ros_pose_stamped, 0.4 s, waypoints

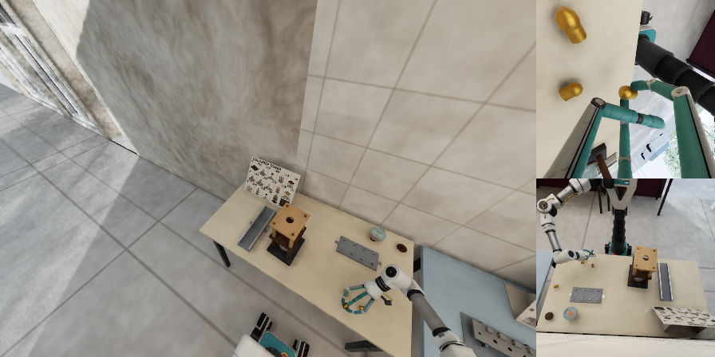R 405 -214 61, -51 40 -76, -64 42 65, 43, tips 0 53 154, 15 7 200, -14 5 199. Base. Camera 60 31 1148, 61 36 -71, 50 -87 -1
pose: {position: {x: 0.4054, y: -0.2144, z: 0.0608}, orientation: {x: 0.438, y: -0.829, z: -0.317, w: 0.143}}
gripper: {position: 0.0433}
thumb: {thumb_x: 0.0000, thumb_y: 0.0529, thumb_z: 0.1543}
index: {index_x: 0.0151, index_y: 0.0067, index_z: 0.1999}
middle: {middle_x: -0.0136, middle_y: 0.0055, middle_z: 0.1993}
base: {forward: 0.0000, left: 0.0000, turn_left: 0.000}

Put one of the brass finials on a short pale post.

pose: {position: {x: 0.4175, y: -0.1890, z: 0.2200}, orientation: {x: 0.557, y: -0.804, z: -0.204, w: 0.045}}
gripper: {position: 0.0283}
thumb: {thumb_x: 0.0000, thumb_y: 0.0529, thumb_z: 0.1545}
index: {index_x: 0.0066, index_y: 0.0050, index_z: 0.1977}
middle: {middle_x: -0.0044, middle_y: 0.0043, middle_z: 0.1966}
base: {forward: 0.0000, left: 0.0001, turn_left: 0.000}
